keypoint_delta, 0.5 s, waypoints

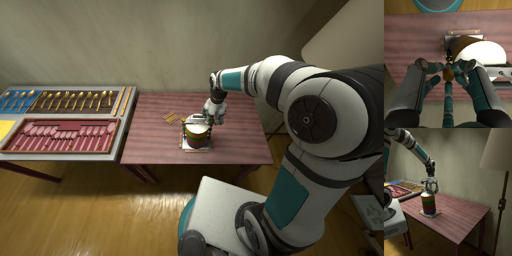R 110 608 443, 0 100 0, -55 0 83, 35, tips 0 -26 146, 24 -9 146, 15 19 146, -14 22 146, -25 -7 146. Base. Camera 847, 0 84 54, 100 0 0

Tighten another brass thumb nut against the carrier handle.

R500500499497500507502500493t500506501i496502500m498499500r502495500l504500500 B500500500
